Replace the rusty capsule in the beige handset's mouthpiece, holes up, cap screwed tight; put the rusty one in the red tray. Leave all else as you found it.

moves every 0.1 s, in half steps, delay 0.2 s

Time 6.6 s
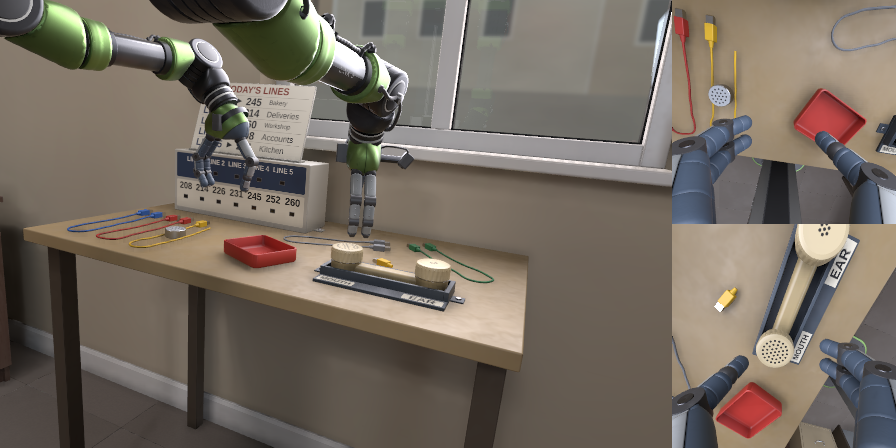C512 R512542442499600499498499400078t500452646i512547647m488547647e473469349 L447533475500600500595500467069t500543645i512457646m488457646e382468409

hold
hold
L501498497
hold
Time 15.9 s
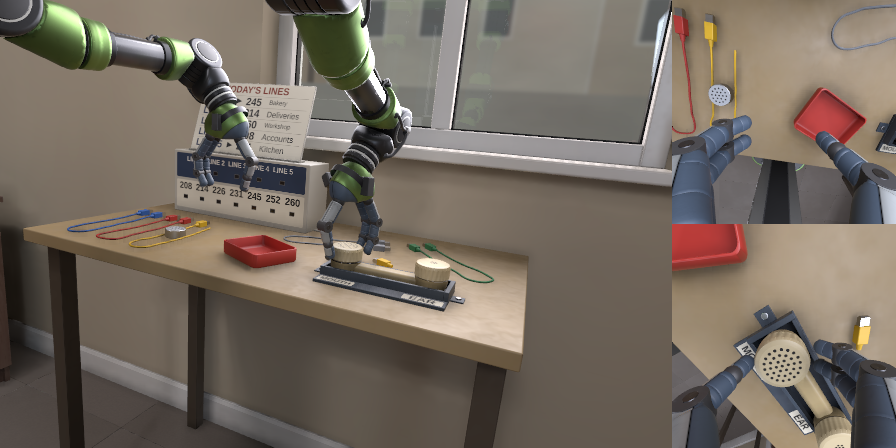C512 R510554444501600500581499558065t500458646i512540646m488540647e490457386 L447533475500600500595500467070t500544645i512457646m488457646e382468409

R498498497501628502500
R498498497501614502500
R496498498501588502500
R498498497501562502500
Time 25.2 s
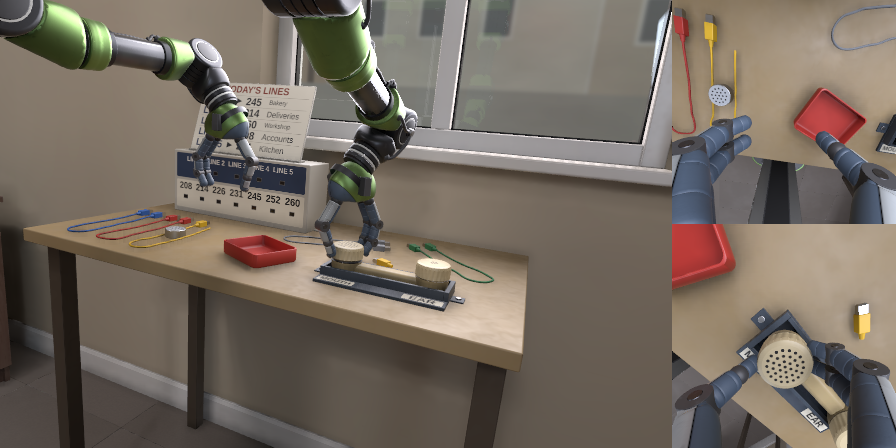C512 R510554444501600500572499570049t500467645i512532646m488533646e490457386 L447533475500600500595500467070t500544645i512457646m488457646e382468409

R496496498500362500500
R499496498499362498500
R499496498499362498500
R499498498499362498500
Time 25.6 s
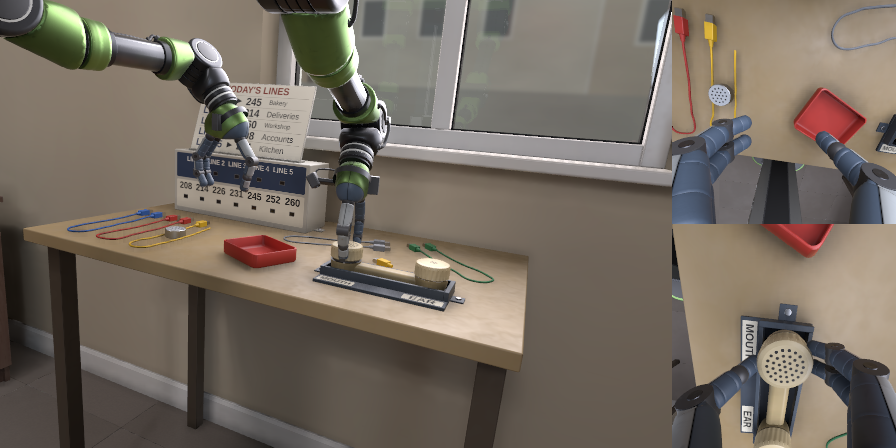C512 R510554444500600501500499600049t500467645i512532646m488533646e486457388 L447533475500600500595500467070t500544645i512457646m488457646e382468409

R499498498499362498500
R498498497500360500500
R496498498502360499500
R496498498502360499500
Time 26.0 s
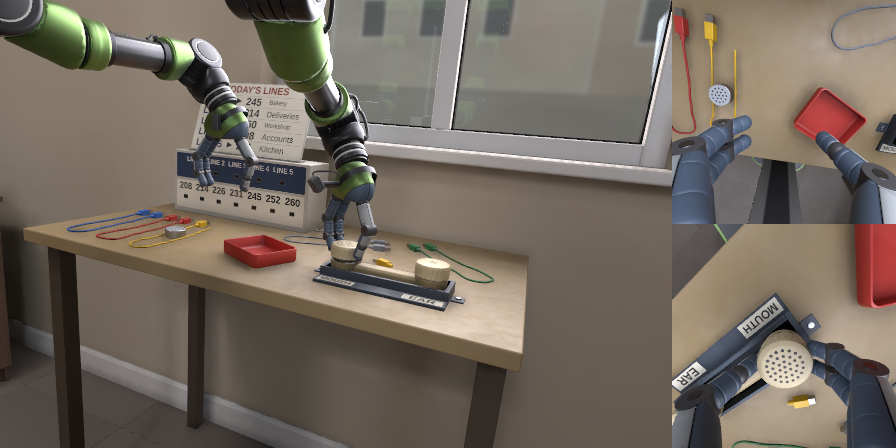C512 R510554444500600500436500577049t500467645i512532646m488533647e481461382 L447533475500600500595500467070t500544645i512457646m488457646e382468409

R496498498502362499500
R497498499502362499500
R497498499502362499500
R497498499503362501500
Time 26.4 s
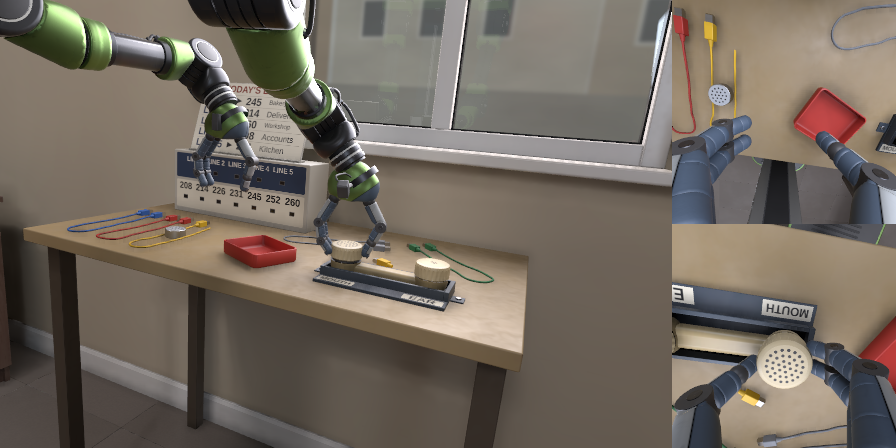C512 R510554443499600499400499507049t500466645i512532646m488532647e476466368 L447533475500600500595500467070t500544645i512457646m488457646e382468409

R496498498504374500500
R497498499504392500500
R497496499504420500500
R497496499504444500500
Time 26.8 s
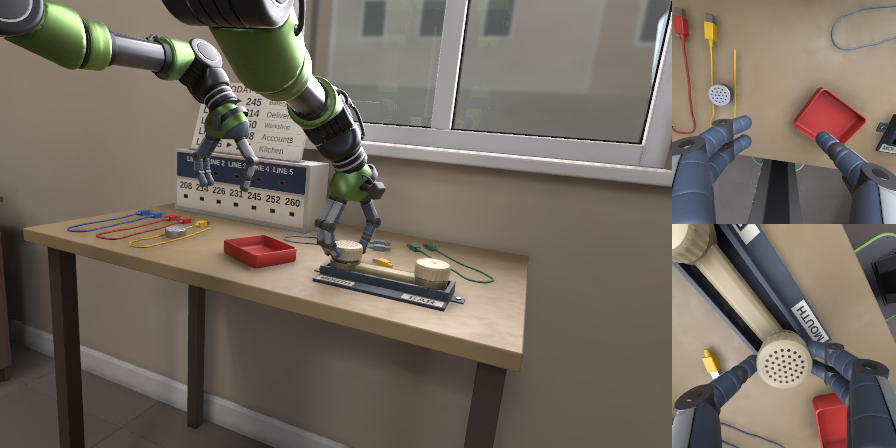C512 R510554443499600498423498436049t500466645i512532646m488532647e474468356 L447533475500600500595500467070t500544645i512457646m488457646e382468409

hold
R498498501503486501500
hold
hold
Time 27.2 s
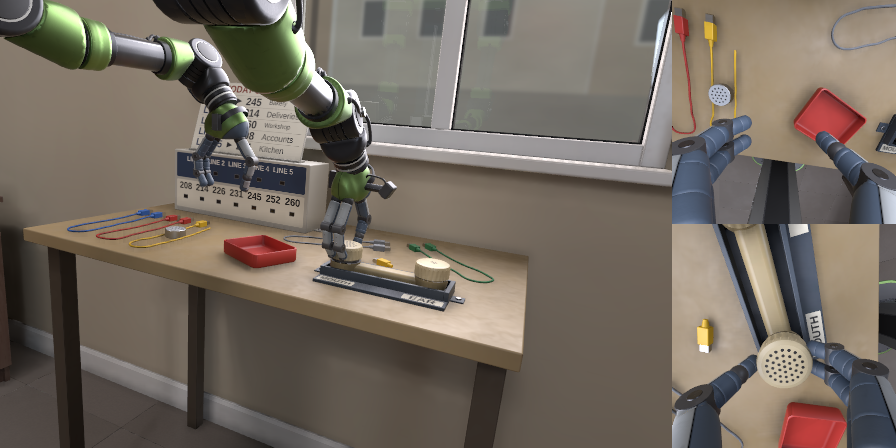C512 R510554443500600500447500415049t500466645i512532647m488532647e474469352 L447533475500600500595500467070t500544645i512457646m488457646e382468409

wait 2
Rt500513497i500489498m500489498
Rt500499500i500499500m500499500
R497498499500504500500t500498500i500501500m500501500
R499498498500510500500t500497500i500503500m500503500
R499498498500528500500t500497500i500504500m500504500
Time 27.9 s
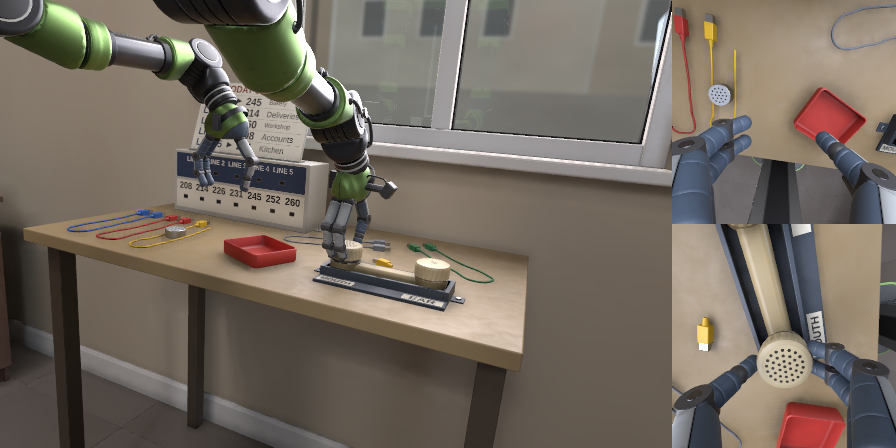C512 R510554443500600500447500415050t500466645i512533647m488533647e474469352 L447533475500600500595500467070t500544645i512457646m488457646e382468409

R498498497500552500500t500495500i500507500m500507500
R498498497500580500500m500505500
R499498498500600500500i500504500
R501498502502616499500
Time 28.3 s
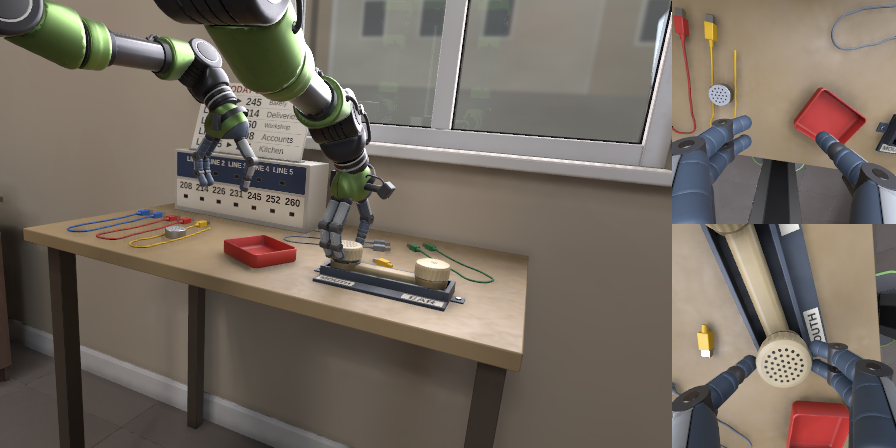C512 R510553443499600500436499423058t500462645i512537647m488537647e474469352 L447533475500600500595500467070t500544645i512457646m488457646e382468409

R501498502501624497500t500499501
R501498502501630497500
R500498500499632498500
R500498500499632498500
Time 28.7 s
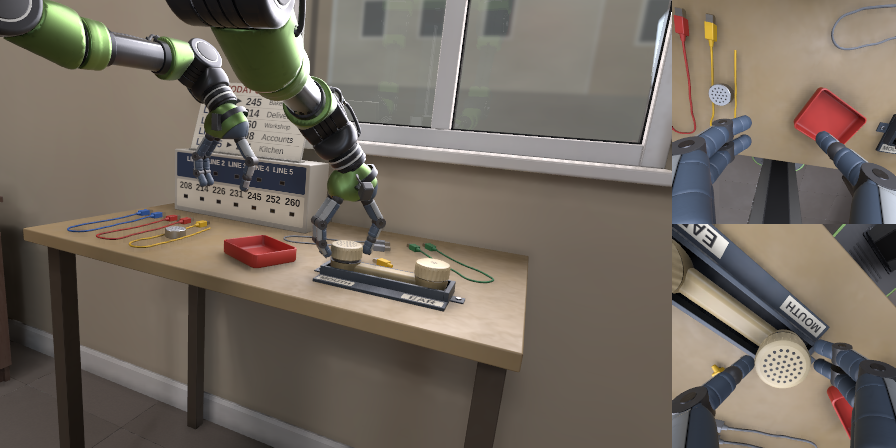C512 R510554443499600500401499483065t500458645i512540647m488540647e475467363 L447533475500600500595500467070t500544645i512457646m488457646e382468409

R499498498500632500500
R499498498500632500500
R499498498498632501500
R501496497498630501500
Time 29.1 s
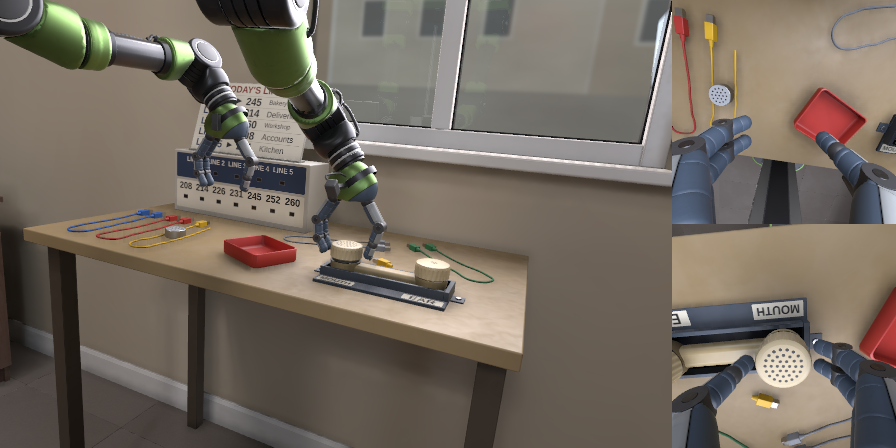C512 R510554444500600501412499548065t500458646i512540647m488540647e477464374 L447533475500600500595500467070t500544645i512457646m488457646e382468409

R501496497498630501500
R501496497498630501500
R501498497498630501500
R501498497498630501500
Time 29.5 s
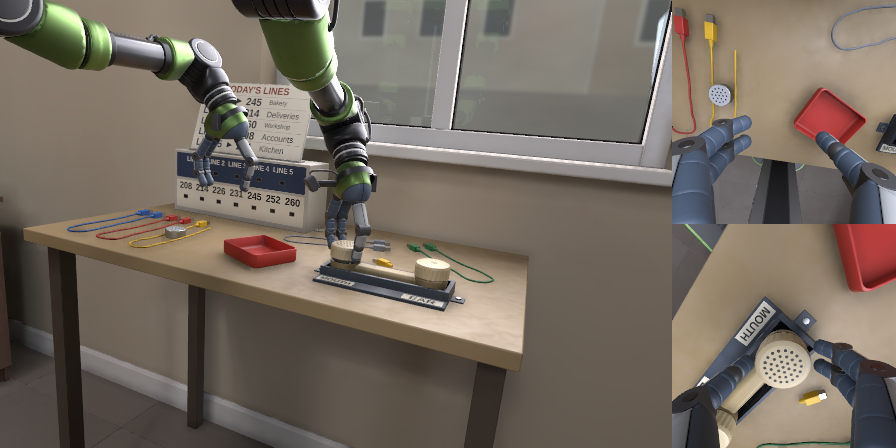C512 R510554444500600501470499595065t500458646i512540647m488540647e483459385 L447533475500600500595500467070t500544645i512457646m488457646e382468409

R501498497498632501500
R501498497498632501500
R501496497500632500500
R500498496500630500500
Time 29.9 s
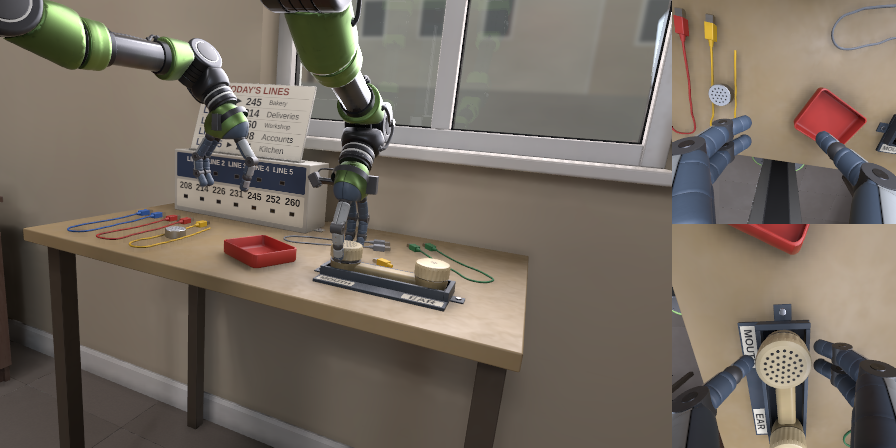C512 R510554444501600500544500590065t500458646i512540647m488540647e489456389 L447533475500600500595500467070t500544645i512457646m488457646e382468409

R498498497501630502500
R498498497501632502500
R498498497501630502500
R498498497501620502500
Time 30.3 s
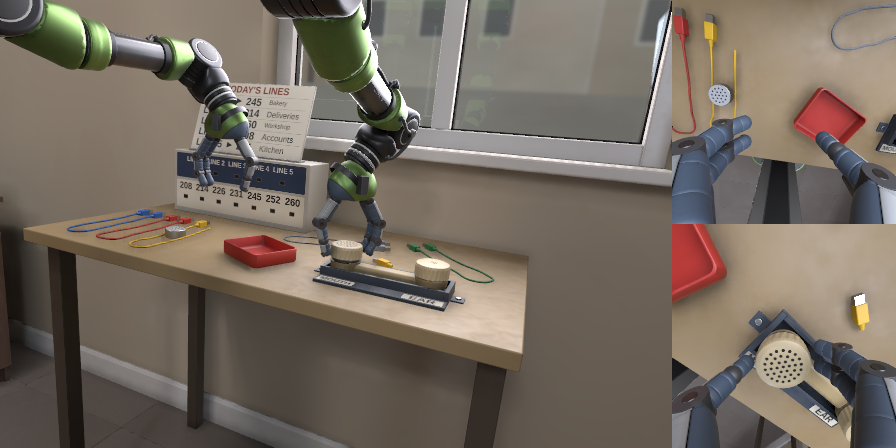C512 R510554444501600500597499526065t500458646i512540647m488540647e489461378 L447533475500600500595500467070t500544645i512457646m488457646e382468409

R498498497501606502500
R499498498500582500500
R499498498500558500500
R497498499502534499500
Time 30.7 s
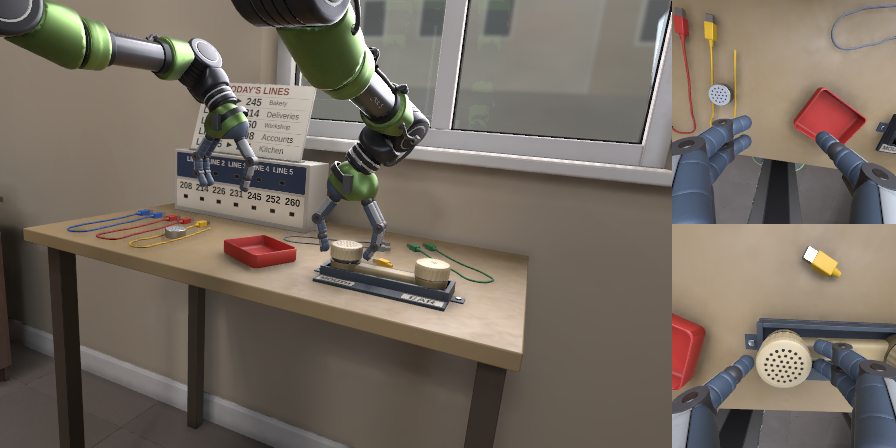C512 R510553444500600499594500465065t500458646i512540647m488540647e486465369 L447533475500600500595500467070t500544645i512457646m488457646e382468409

hold
hold
hold
hold
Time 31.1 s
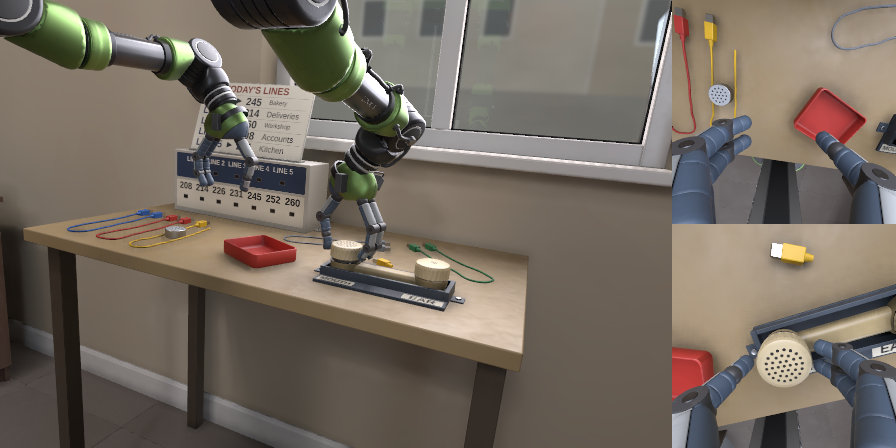C512 R510553444500600500581500442065t500458646i512540647m488540647e483466364 L447533475500600500595500467070t500544645i512457646m488457646e382468409

Rt500505500i500495500m500495500
R501498497500498500500
R499498498500492500500i500495500m500495500
R499498498500484500500t500505500i500495500m500495500
R499498498500464500500t500505500i500495500m500495500
